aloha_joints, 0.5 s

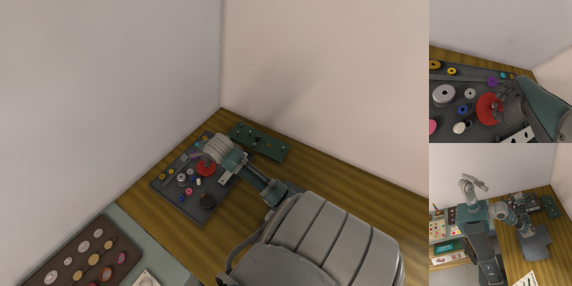R joints -8 33 8 113 14 -74 34, 456 -369 56, 1 -1 -100, 89 -46 1, 25, tips 15 27 124, 24 67 125, 6 67 125, -10 40 66, -22 39 60. Torso joints 763. Base. Head -46 48. Camera 107 -61 683, 47 -48 -75, -72 -70 0
[-0.136, 0.583, 0.132, 1.973, 0.247, -1.290, 0.595, 0.26, 0.015, 0.027, 0.124, 0.024, 0.067, 0.125, 0.006, 0.067, 0.125, -0.010, 0.040, 0.066, -0.022, 0.039, 0.060, 0.763, 0.000, 0.000, 0.000, -0.797, 0.838]

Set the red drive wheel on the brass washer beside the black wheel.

[-0.143, 0.565, 0.116, 1.926, 0.227, -1.241, 0.592, 0.26, 0.015, 0.027, 0.124, 0.024, 0.067, 0.125, 0.006, 0.067, 0.125, -0.010, 0.040, 0.067, -0.022, 0.039, 0.060, 0.763, 0.000, 0.000, 0.000, -0.797, 0.838]
